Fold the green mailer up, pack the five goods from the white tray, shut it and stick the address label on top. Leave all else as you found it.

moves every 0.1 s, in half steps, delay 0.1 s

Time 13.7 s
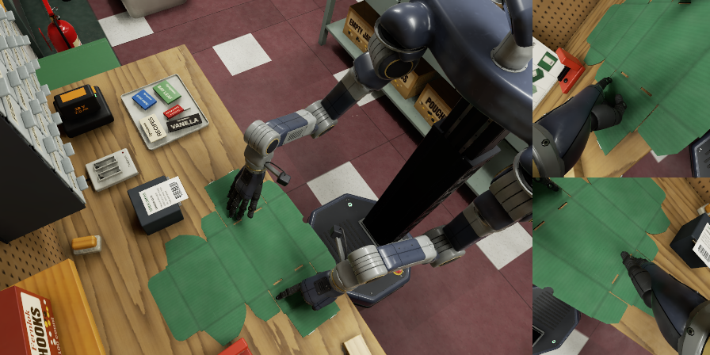C562 R504747369540590519429543444027t555604574i526641601m504653602r483645597l460620588e545729424 L540757304516599505594483531000t533422595i525357598m505460564r490462559l478462554e622737329

R500496498 L500498498i503502502
R487480493 L489486491500498498500i505499498
R471464485500498500500 L474472482i505497496
R448472476500496500500 L457474472500496500500i502496496
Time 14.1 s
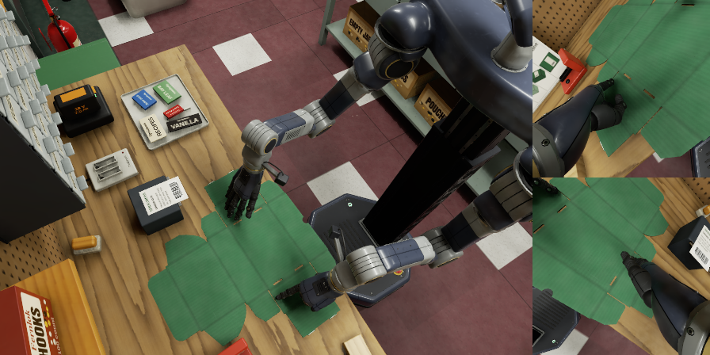C562 R502744367540590519430544444027t555604574i526641601m504653602r483645597l460620588e543728423 L538755302516599505593483532000t533422595i529360601m505460564r490462559l478462554e620736329

R431488470500494500500 L449484466500494500500i498496495
R425496468500494500500 L449496464500494500500i497497497
R427500470498494502500 L453504466500494500500i497500500
R444510477498494502500 L462512473i499501501
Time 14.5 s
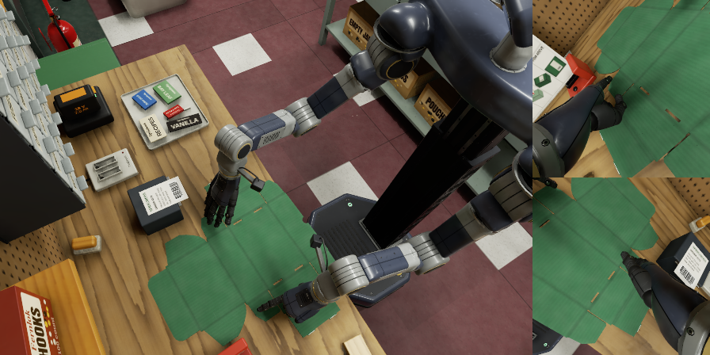C562 R487742361540589521432544441027t555604574i526641601m504653602r483645597l460620588e531720418 L527753295517598506592482535000t533422595i528354594m505460564r490462559l478462554e609733323

R465522485 L472518482500496502500i500499498
R483528493 L487522493
R496528498 L498522500i500496495
R502518500 L502514502
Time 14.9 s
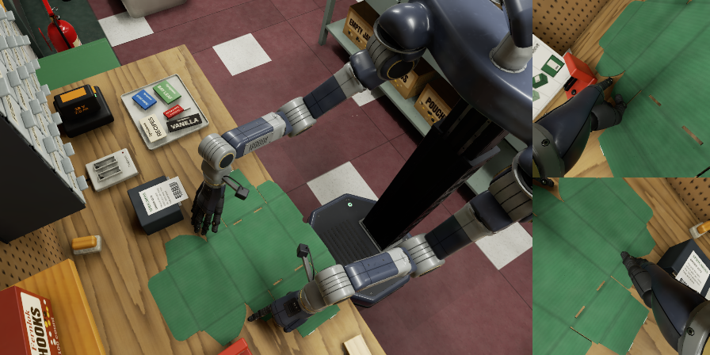C562 R479747358539589522434544440027t555604574i526641601m504653602r483645597l460620588e527716415 L521757292516598507591482537000t533422595i527357597m505460564r490462559l478462554e604731321

Li500497495
L502502500i501497495
Li501497495
hold
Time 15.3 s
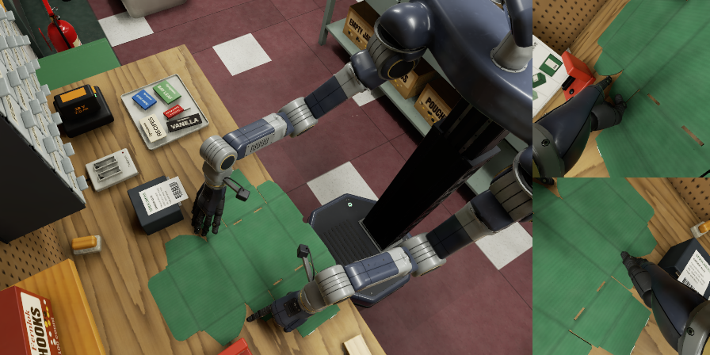C562 R479748358539590521433543439028t555604574i526641601m504653602r483645597l460620588e528716415 L522758292516599507591483537000t533422595i527354594m505460564r490462559l478462554e605732322

Li501497495
R508500501 L502500504i501497495
R518500498m501500500 L505498510i500497495
R520500498m501500501 L505498516i500497495
L506498518i500497495
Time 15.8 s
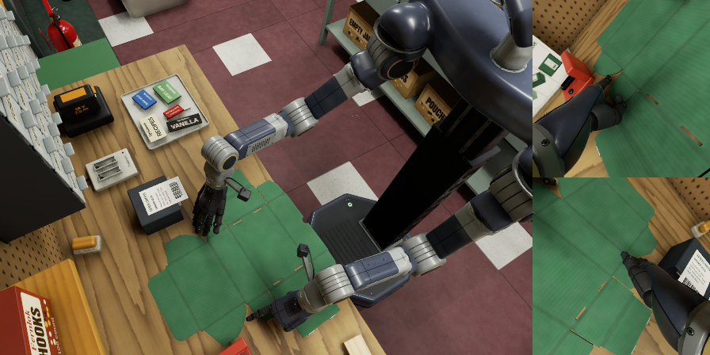C562 R481749357539590521433543440028t555604574i526641601m504654601r483645597l460620588e529717416 L522758293516598507591483538001t533422595i527353592m505460564r490462559l478462554e606732322

R512498505m501498502 L512498517i500499499
R525500510m501497503 L525500516500502500500i500500501
R537500515502502498500m501497503 L539500515500504500500i500501502
R546500518502504498500m501498502 L548498516500506500500i500502503
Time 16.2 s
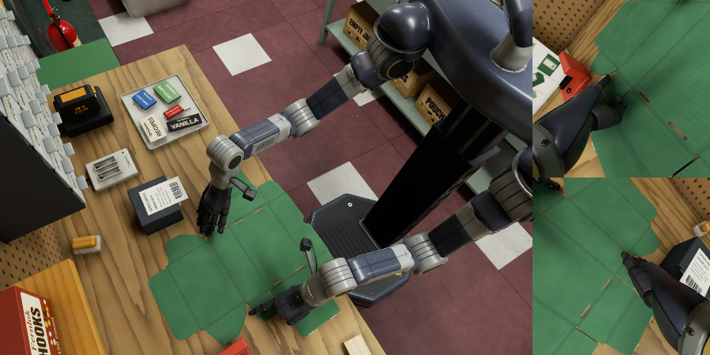C562 R484749358539590521433543439028t555604574i526641601m505654601r483645597l460620588e531719417 L524758296516599507591483537001t533422595i527352591m505460564r490462559l478462554e608733324

R550500520500504498500 L552498518500506500500i500504505
R552500522500504500500e528522520 L552500518500506500500i500501502
R550500522502504500500m500498502 L548500518
R550500520502504498500m499498502 L544500516500504498500i500501501
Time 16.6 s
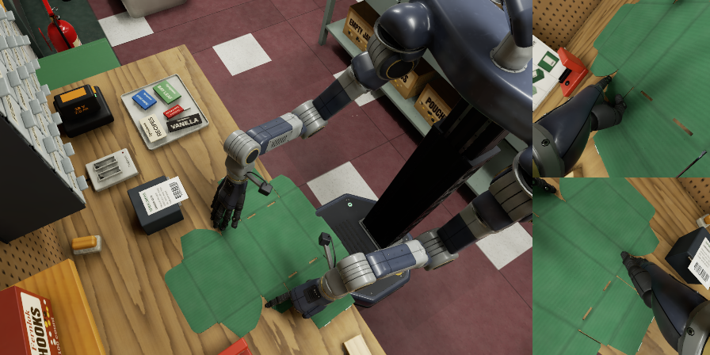C562 R494748362539590520431543442028t555604574i526641601m505654601r483645597l460620588e537725421 L535758300515599506593484533000t533422595i527354594m505460564r490462559l478462554e618736327

R546500518m499498502 L531500509i500501501
R542500516502502498500m499498503 L514500505
R529500511 Li499503503
R514500505500502498500 Li499504504
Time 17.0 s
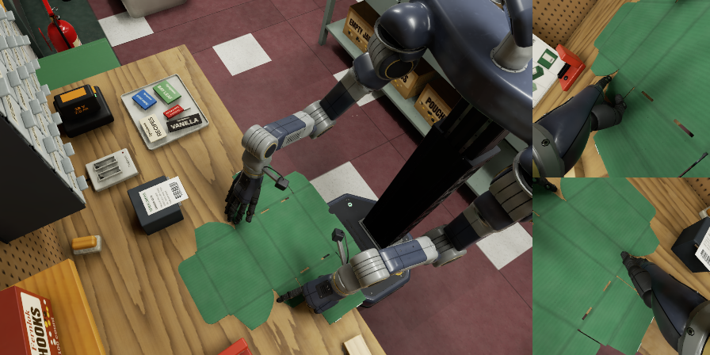C562 R504748366540590519430543444028t555604574i526641601m504654601r483645597l460621588e544729423 L541758302516599505593483532000t533422595i527354594m505460564r490462559l478462554e623737330

Li499506506
Rm500498502 Li499506507
Li500504506
R502486500 L505498490500506500500
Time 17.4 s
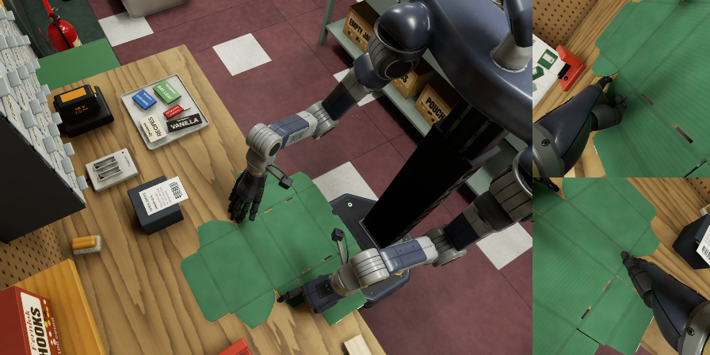C562 R505748367540590518429543444028t555604574i526641600m504654602r483645597l460621588e546730424 L541758302516599505593483531000t533422595i526357597m505460564r490462559l478462554e623737330

R502456500500498500500 L506488471500518502500i501503504
R524450496497498506500 L504480455500526502500i501500499
R563476490491500515500m500501499 L502476450500532504500i501497496
R593502488486502521500 L500480454501534506500i500496496
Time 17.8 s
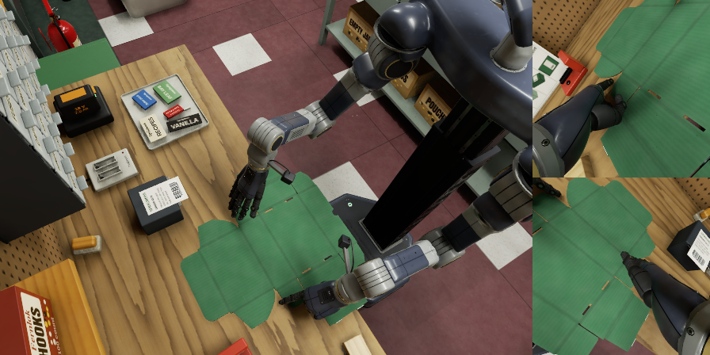C562 R507742367538591518429541443027t555604574i526641600m504652603r483645597l460621588e544729423 L541756297515599503597485520000t533422595i527359601m505460564r490462559l478462554e621737328

R603514487484502523500 L496490460501536506500
R603520487484502523500 L493498466501536506500i500496495
R603522485482504524500 L489502469503536506500i500499499
R603522485482504524500 L487502469503534508500
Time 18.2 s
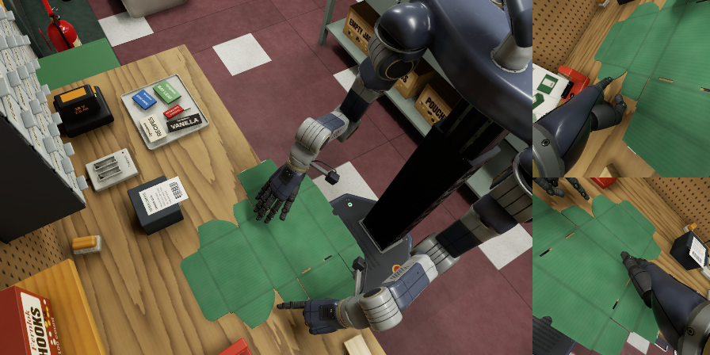C562 R527744363522597506423522441027t555604574i526641600m504653603r483645597l460621588e569737427 L540753287511599500599489494000t533422595i527356596m505460564r490462559l478462554e615735322

R603522487484502523500e679468552 L489502469503534508500i499500500
R601524489484502523500e659442574 L491502469503536506500i500499498
R602526491484504523500 L489502471503536506500
R592530494486504521500 L487500471503534506500i500498497
